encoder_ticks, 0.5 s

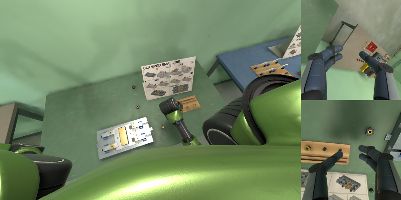R joints -18 -27 137 -41 -108 -100, 284 -220 119, -1 3 -100, -24 97 3, 38, tips 0 -28 145, 12 27 147, -12 27 146. L joints 66 44 112 -46 -102 -153, 207 779 483, -11 37 -92, -54 76 37, 40, tips 0 29 146, 12 -28 147, -12 -28 147. Torso joints 731. Base. Camera 91 -13 856, 42 -11 -90, -25 -97 0
1845,1743,3608,1587,814,910,38,0,-28,145,12,27,147,-12,27,146,2797,2544,3326,1520,882,309,40,0,29,146,12,-28,147,-12,-28,147,731,0,0,2048

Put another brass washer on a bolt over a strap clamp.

2268,1882,3473,1578,845,872,39,0,-28,145,12,27,147,-12,27,146,2796,2543,3327,1519,882,308,40,0,29,146,12,-28,147,-12,-28,147,731,0,0,2048
